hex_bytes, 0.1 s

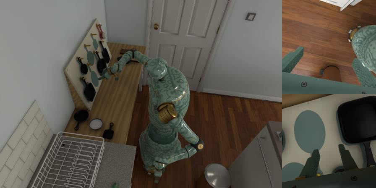R -309 1208 1306, -77 63 13, -16 1 -99, 43. L 182 1522 584, -2 100 0, 10 0 99, 110. Base. Camera 2218, 3 73 68, 100 -4 0

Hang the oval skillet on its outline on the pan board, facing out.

84F6D97EB8138577FF9AF800800800800800800000800800800
